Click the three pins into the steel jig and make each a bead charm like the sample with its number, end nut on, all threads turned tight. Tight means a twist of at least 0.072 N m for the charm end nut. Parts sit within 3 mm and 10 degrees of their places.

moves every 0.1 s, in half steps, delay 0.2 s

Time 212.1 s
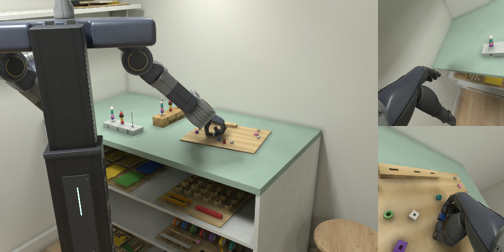C521 R528668656503600501597497524012t517528607i518566608m506544574r490540567l479539560e508609570 L340615648500600500518500402096t515512623i521394624m504394625r487393622l472396602e380615582

Ri501494500
Rt500501500i501494500
Rt500498499i500499499
Rt500501498i500498498m500500498r500500498l500500498
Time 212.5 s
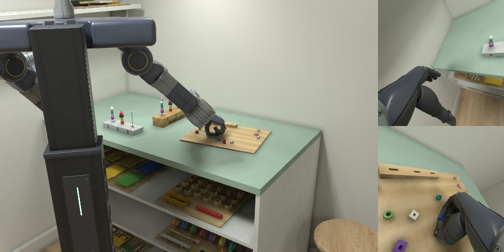C521 R528668656503600501597497524004t517532607i518560609m506544574r490540567l479539560e508609570 L340615648500600500518500402096t515512623i521394624m504394625r487393622l472396602e380615582

Rt501503498m500500497r500500497
Rt501504498i501496498m500500497l501500497
Rm500500497r500500497
Rt500503499i501495498m500500497r500500497l501500497
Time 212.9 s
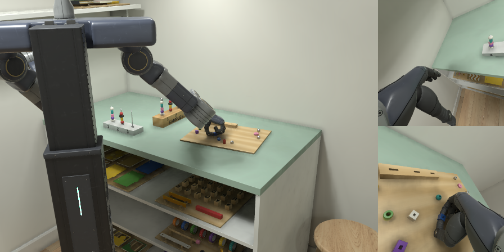C521 R528668656503600501597497524004t517532606i518558608m506544573r490540565l479539559e508609570 L340615648500600500518500402096t515512623i521394624m504394625r487393622l472396602e380615582

Rt500502499m500500497r500500497
Rm500500497r500500497l500500498
R500494498m500500497r500500497l500500498
R498478498
